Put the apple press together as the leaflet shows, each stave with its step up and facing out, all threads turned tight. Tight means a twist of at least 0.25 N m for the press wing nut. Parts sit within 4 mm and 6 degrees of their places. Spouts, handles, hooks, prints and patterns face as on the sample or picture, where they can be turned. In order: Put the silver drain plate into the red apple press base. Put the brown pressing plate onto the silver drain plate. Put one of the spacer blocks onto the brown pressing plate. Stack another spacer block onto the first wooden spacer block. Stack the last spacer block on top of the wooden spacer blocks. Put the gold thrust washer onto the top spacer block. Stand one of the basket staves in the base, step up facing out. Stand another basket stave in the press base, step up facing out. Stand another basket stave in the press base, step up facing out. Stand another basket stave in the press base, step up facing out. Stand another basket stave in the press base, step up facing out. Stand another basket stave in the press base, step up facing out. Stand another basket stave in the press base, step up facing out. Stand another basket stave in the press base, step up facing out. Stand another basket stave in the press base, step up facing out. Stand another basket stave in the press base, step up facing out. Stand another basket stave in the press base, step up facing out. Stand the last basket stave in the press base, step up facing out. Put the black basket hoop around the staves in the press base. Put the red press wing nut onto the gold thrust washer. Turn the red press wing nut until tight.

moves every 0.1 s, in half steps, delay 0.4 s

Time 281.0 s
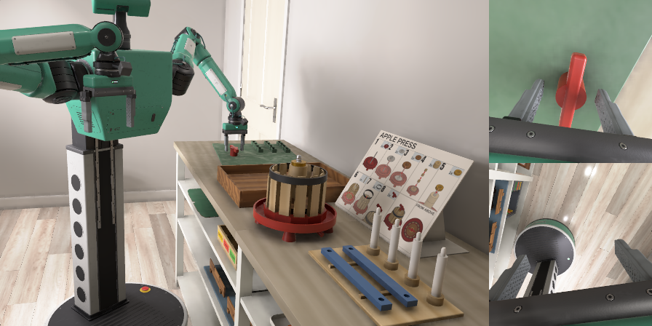C515 R419555524500600500437501423110e328515507 L491626774500600500405500469066e433501791

L498498501500500500460
L498498501500500500460
L498498500500500500460
L498500500500500500464
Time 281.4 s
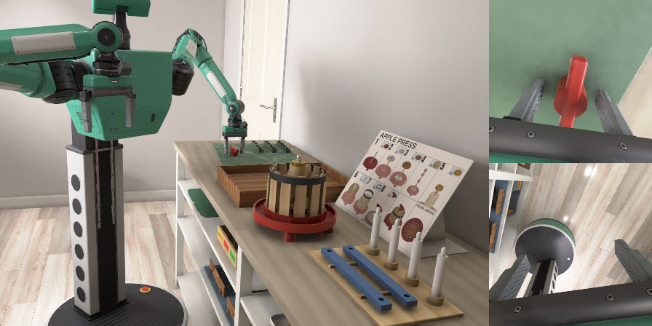C515 R419555524500600500437501423110e328515507 L491628774500600500405500469066e434502792

hold
hold
hold
hold
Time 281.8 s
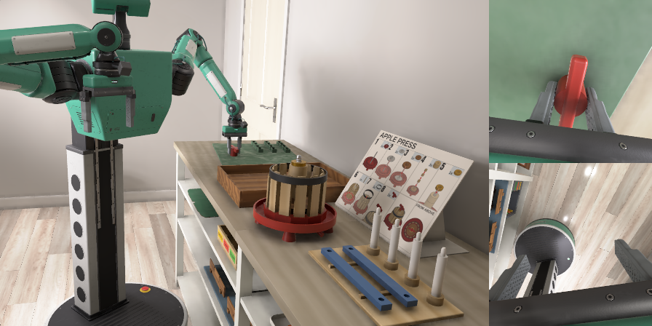C515 R419555524500600500437501423110e328515507 L491628774500600500405500469036e435502792

L498484500
L499468498
L505448487e476478490
L516434467500498500500e482476490
L533436436500494500500e510484494
L548450409498492500500e541496499
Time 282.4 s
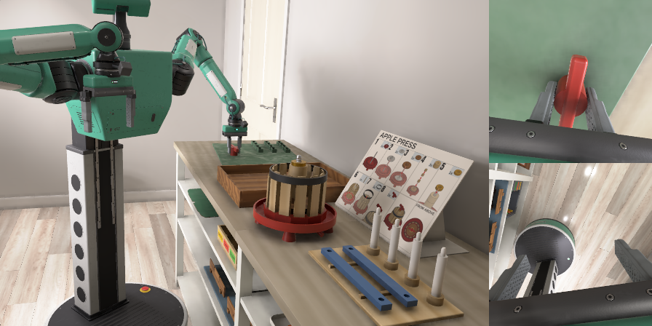C515 R419555524500600500437501423110e328515507 L491627774500600500405500469036e434501792

L558460394498492500500e563508502
L561460389500490500500e573518503
L561458387500490500500e582528503
L557460386498490500500e586536500
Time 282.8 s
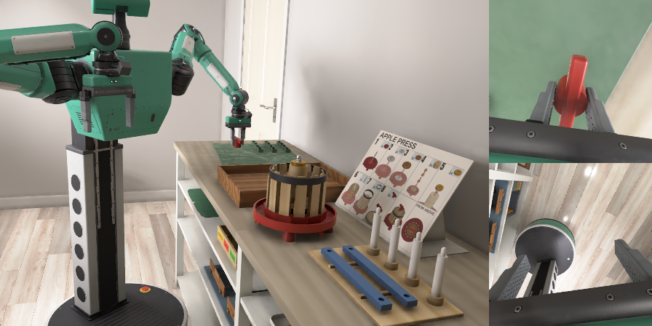C515 R419555524501600500437501423110e328515507 L498614762500600500406500465036e435497790

L557458386499490498500e594542495
L554460383500490498500e600552493
L552460383500490500500
L550460382498490500500
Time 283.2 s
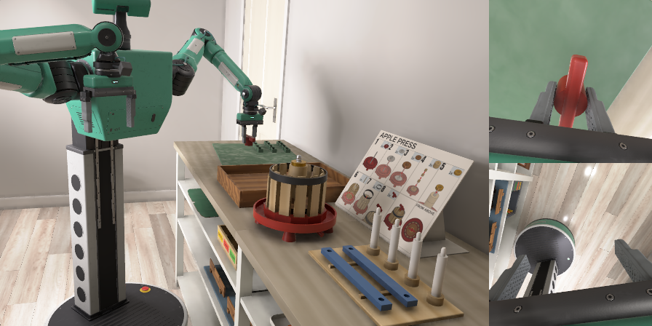C515 R419555524500600500437501423110e328515507 L511606738499600500409500459036e452502790

L549460380498490500500
L545462379498490500500
L539462378500490500500
L537462377500490498500
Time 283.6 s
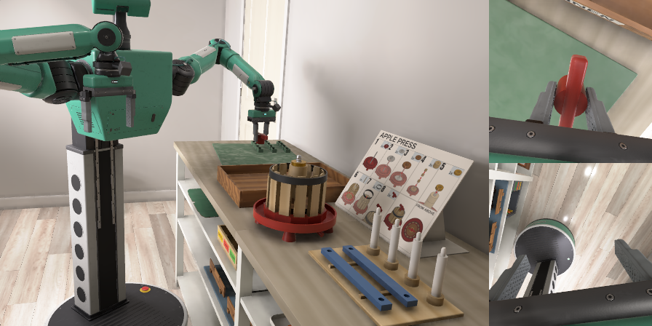C515 R419555524500600500437501423110e328515507 L521599716500600501412500453036e468511788

L533462374499490498500
L532464374498490500500e606588389
L528464373500490500500e599570373
L526464373500492498500e587560366
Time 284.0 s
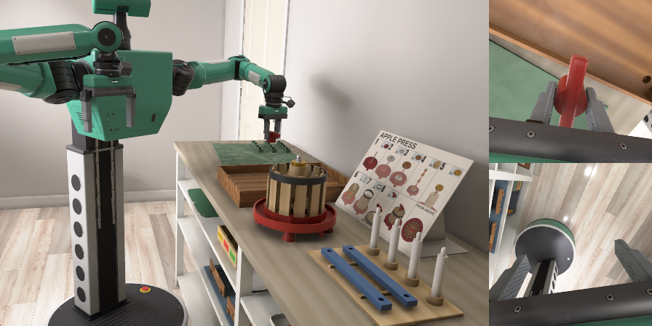C515 R419555524500600500437501423110e328515507 L532591687500600500416500445036e499533774

L520464371500492500500e575544362
L516468370498490500500e564510367
L514466370498490500500e555478369
L512466369499490498500e545454377
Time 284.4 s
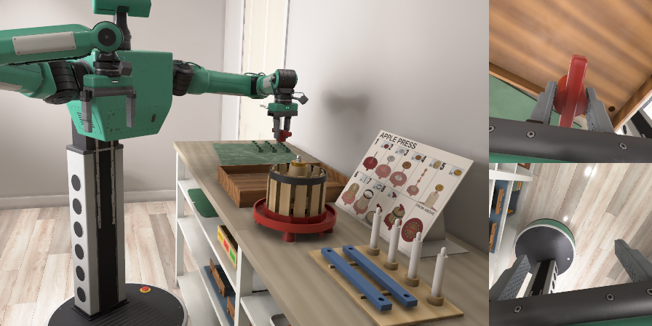C515 R419555524500600500437500423110e328515507 L538585664500600500420500440036e515546756

L508468370500490498500e536452373
L506468370498490500500e525454374
L502468369498490500500e515462372
L502470369498490500500e506460370
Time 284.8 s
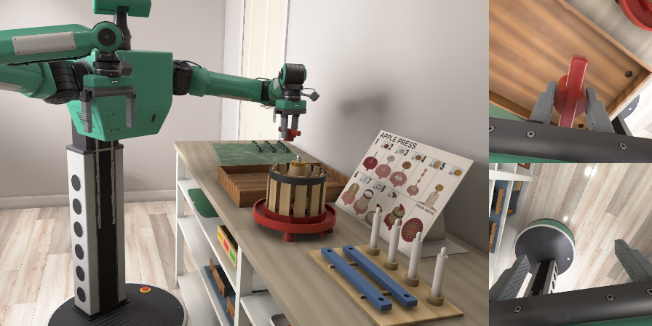C515 R419555524500600500437500423110e328515507 L542579636499600500424500435036e529549728

Re504496499 L500472369498490500500e496458370
L499470370498490500500e486458367
L498476376498490500500
L498478387498492500500
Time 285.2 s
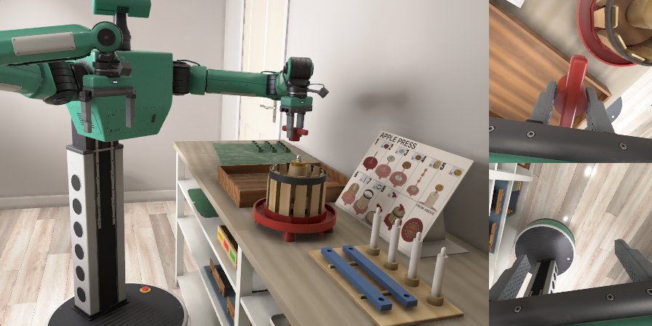C515 R419556524500600500437501423110e328516507 L543573608500600501429500429036e534540701

L500496412498494500500
L502514441499496498500
L502528472
L503530495498498500500
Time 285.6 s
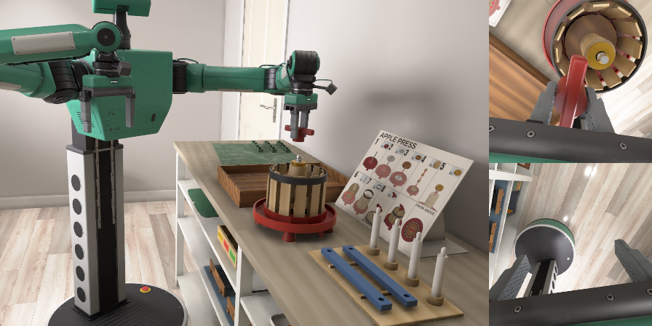C515 R419556524500600500437501423110e327515507 L543567578500600501435500424036e530531668

L503520505
hold
hold
hold
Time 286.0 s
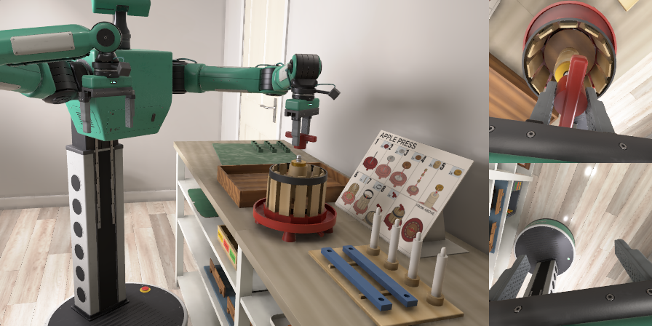C515 R419556524501600500437501423110e327515507 L543572569501600501437501422036e527532660

hold
L499496504
L501496506
hold
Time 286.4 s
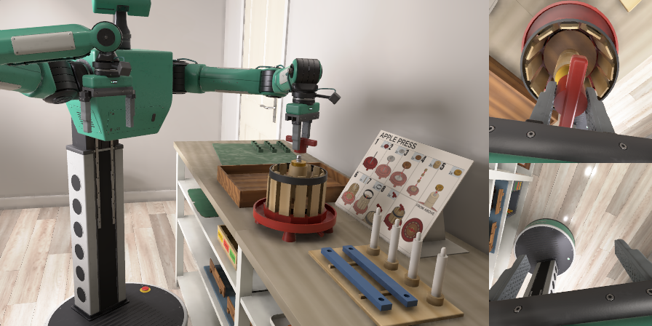C515 R419556524501600500437501423110e327515507 L543573569501600500437501422036e527533660

L499494506
hold
hold
L499496504
L499498504
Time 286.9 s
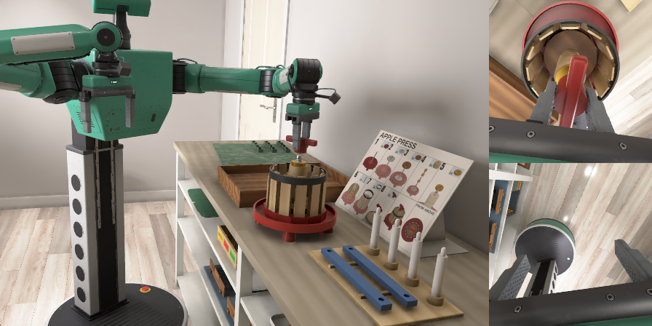C515 R419556524501600501437501423110e327515507 L543573569500600500437501422036e527533660

L499500504
L499504506
L497506505500502500500
L497506505
L499506506
L499506506
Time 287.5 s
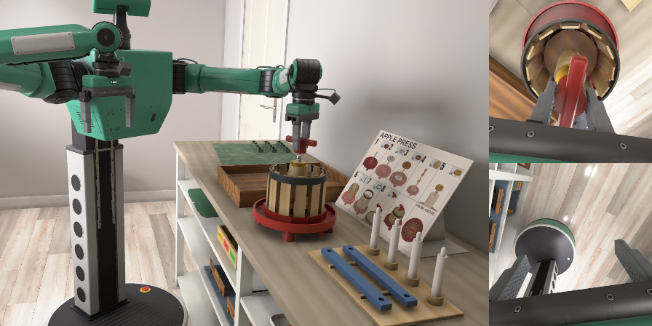C515 R419556524501600501437501423110e327515507 L543574569500600500437500422036e527533660

L499506504
L499506504
L499506504
L501506506
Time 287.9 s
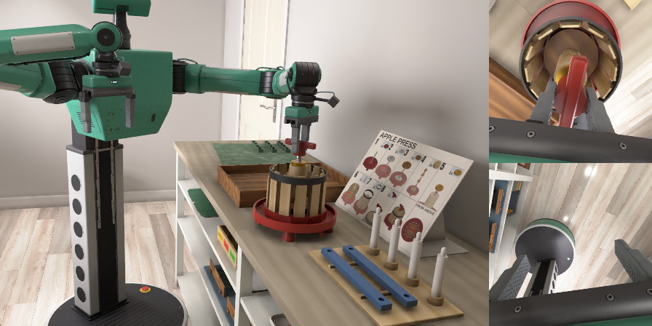C515 R419556524501600501437501423110e327515507 L543576570500600500437501423036e527534661

L499496504500500500500
hold
hold
hold
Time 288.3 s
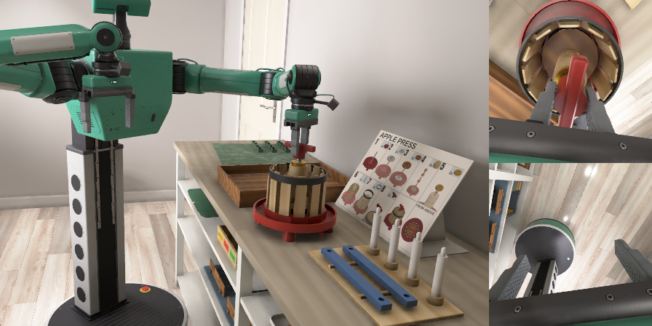C515 R418556524501600501437501423110e327515507 L543578569500600500437500423036e527535661

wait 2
L501496506500516500500
L501496506500534500500
L501496504500560500500
L501496504500584500500
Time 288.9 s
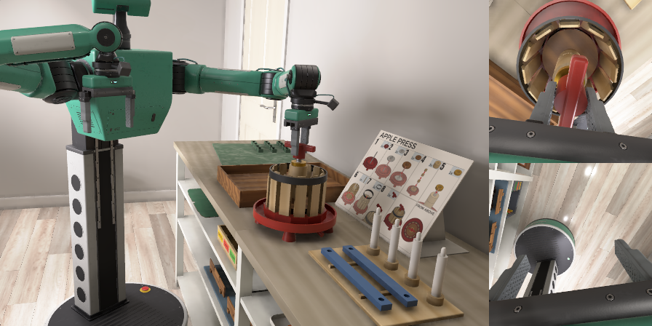C515 R419556524501600501437501423110e327515507 L543578569500600500437500423036e527535661

L501496504500598498500
L501496504500602498500
L499494504500606498500
L499494504500604498500
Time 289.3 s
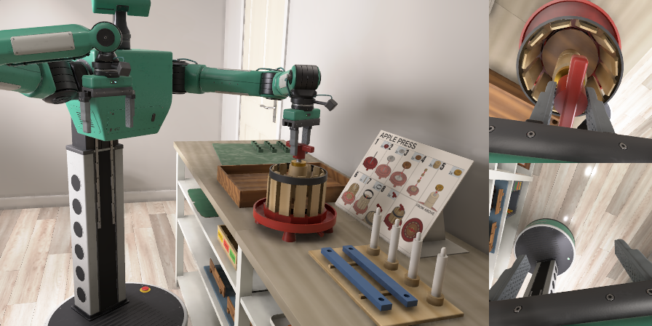C515 R419556524501600501437501423110e327515507 L543578569500600500420500440036e527535661

L499492504499590498500
L497490503499572498500
L497488503499550498500
L497486503499530498500
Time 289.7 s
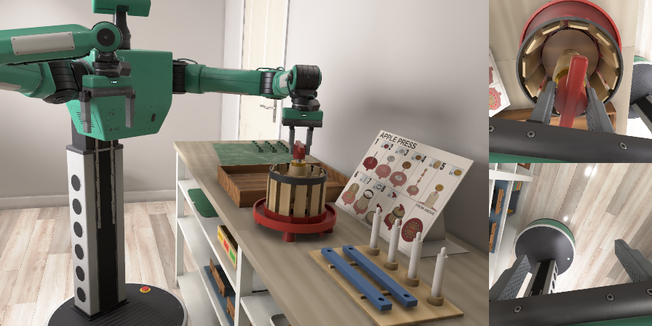C515 R419556524501600501437501423110e327515507 L543578570500600500400500509036e527534661

hold
L497486503499504498500
hold
hold
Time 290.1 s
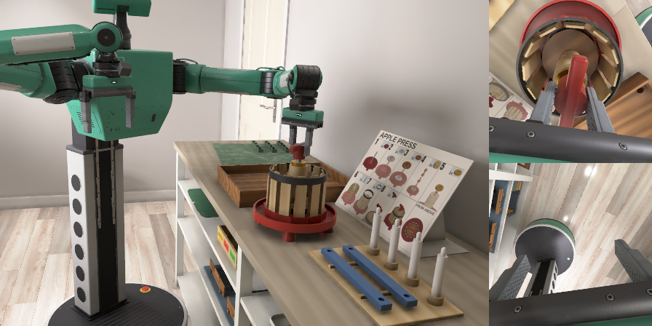C515 R419556524500600501437501423110e327515507 L543578569499600500419499559036e527534661

L497494503500500500500
hold
hold
hold
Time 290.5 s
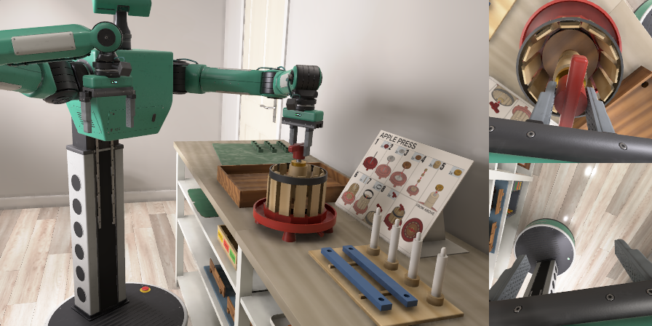C515 R419556524500600501437501423110e327515507 L543578569499600500423499563036e527534661

L499496504
hold
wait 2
L497496503500500500540
L497498503500500500540
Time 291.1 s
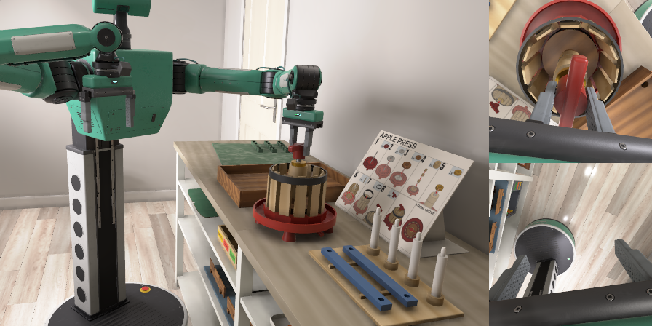C515 R419556524500600500437501423110e327515507 L543578569499600500423499563036e527534661

L499500504500500500540
L501502504500500500540
hold
hold
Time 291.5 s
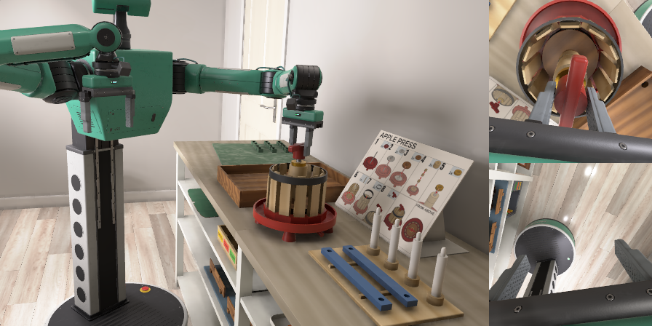C515 R419556524501600500437501423110e327515507 L543578569499600500423500563059e527534661

hold
L494492507
L485484513499500498500
L481482518
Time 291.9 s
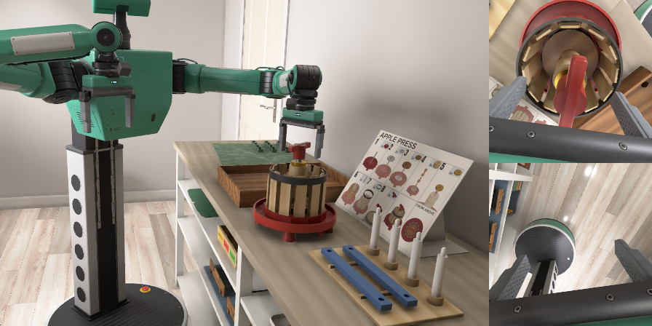C515 R419556524501600501437501423110e327515507 L543578569499600500423499564109e527534661

L479484520
L481490510
L482494496500498500500
L475498486500496500500
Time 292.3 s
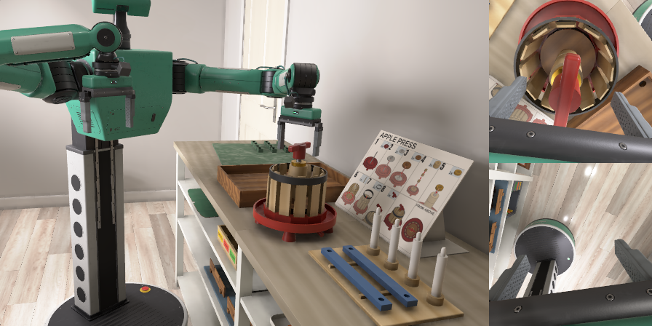C515 R419556524501600501437501423110e327515507 L541576571501600500423501564109e528533662

L461498483500494500500
L449498490500492500500
L440498500500490500500
L442498519500490500500
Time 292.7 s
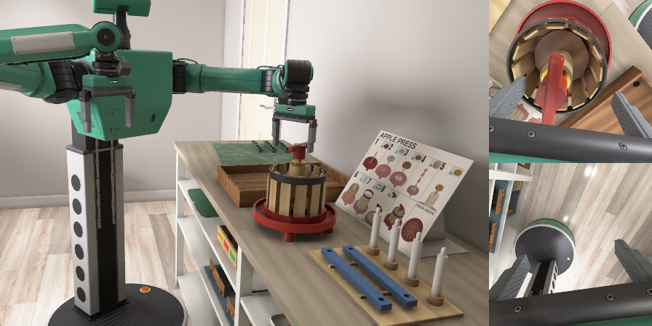C515 R419555524501600500437501423110e327515507 L537575571501600500422501563109e528533664

L451498536500492502500
L464500547500492502500
L481500555500490500500
L499500557500490500500
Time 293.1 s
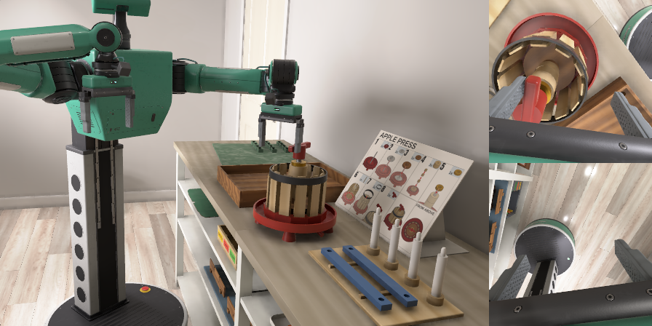C515 R419556524501600501437501423110e327515507 L525575570501600500418501557110e528533663

L518498554500490502500
L537500544500490502500
L550500530500490500500
L555500511502490500500
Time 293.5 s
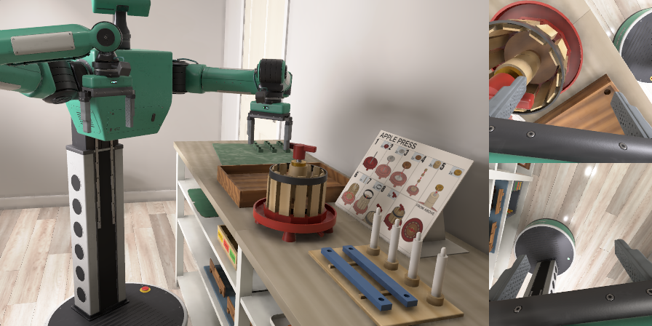C515 R419556524501600501437501423110e327515507 L520575579501600500415501552110e530534669

L556498490502492500500
L550498473500492500500
L539498456499490498500
L523498446499490498500
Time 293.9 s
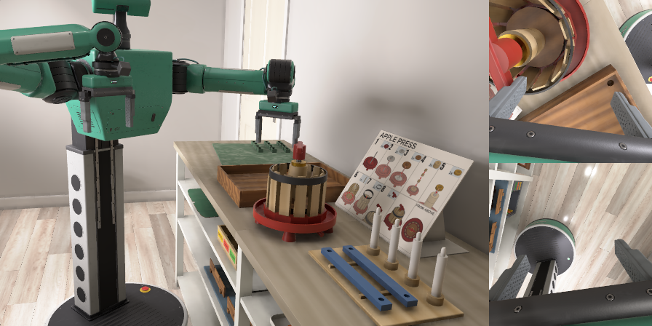C515 R419555524501600500437501423110e327515507 L528575586501600499411501546109e532535678

L506498440500490500500
L485500441500490500500
L468500445499492498500
L452500460499492498500
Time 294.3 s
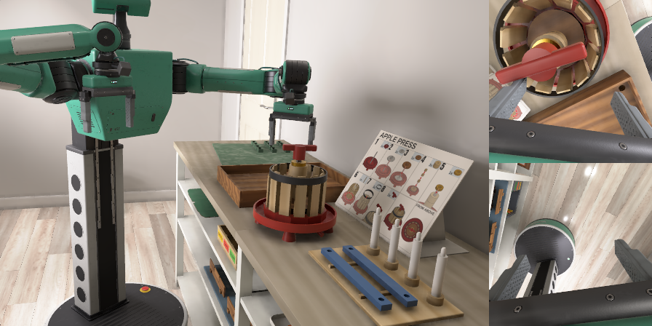C515 R419556524500600500437501423110e327515507 L538575577500600500408500540109e530534669

L444498477498492500500
L439498496500492502500
L441500515500492500500
L450500531500492500500
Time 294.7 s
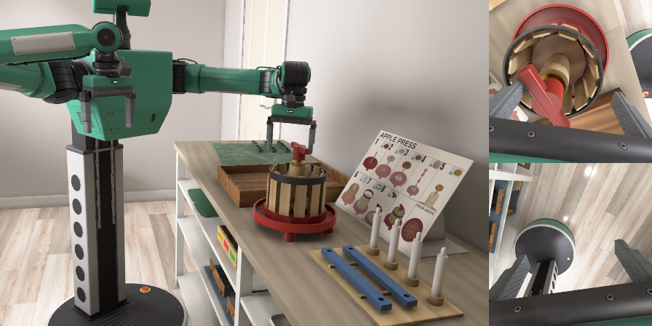C515 R419556524500600500437501423110e327515507 L533576566501600500406501533110e526533658

L460500546500490500500
L479498555500490502500
L499498557500490502500
L518498554500492500500
